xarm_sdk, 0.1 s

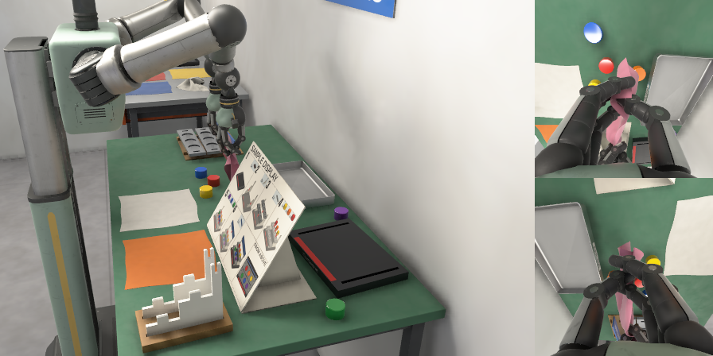R 450 -81 1012, 6 0 -100, -100 0 -6, 0, tips 0 8 140, 23 -11 141, 0 20 149, -23 -10 141. L 449 77 1014, 7 0 -100, 100 1 7, 0, tips 0 -3 140, 23 6 142, 0 -17 149, -23 4 143. Base. Camera 125 -1543 1617, 26 87 -43, 96 -28 1
right.set_servo_cartesian([450.3, -80.9, 1012.0, -176.6, 0.0, -89.8])
right.set_gripper_position(0)
right.move_thumb(0.0, 8.2, 140.3)
right.move_index(23.0, -10.9, 141.4)
right.move_middle(0.0, 20.1, 149.4)
right.move_ring(-23.0, -9.6, 141.4)
left.set_servo_cartesian([448.8, 77.3, 1014.2, 176.0, 0.1, 90.3])
left.set_gripper_position(0)
left.move_thumb(0.0, -2.6, 140.4)
left.move_index(23.0, 5.8, 141.8)
left.move_middle(0.0, -16.9, 148.5)
left.move_ring(-23.0, 4.0, 142.7)
base.move(0.0, 0.0, 0.0)

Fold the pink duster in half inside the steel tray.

right.set_servo_cartesian([483.3, -87.2, 1011.3, -174.8, -0.3, -89.8])
right.move_thumb(0.0, 18.2, 132.2)
right.move_index(23.0, -11.0, 141.4)
right.move_middle(0.0, -2.2, 141.0)
right.move_ring(-23.0, -9.7, 141.4)
left.set_servo_cartesian([481.1, 71.6, 1013.5, 174.3, 0.3, 90.3])
left.move_thumb(0.0, -14.2, 133.3)
left.move_index(23.0, 5.6, 141.8)
left.move_middle(0.0, 2.4, 141.0)
left.move_ring(-23.0, 6.4, 141.2)
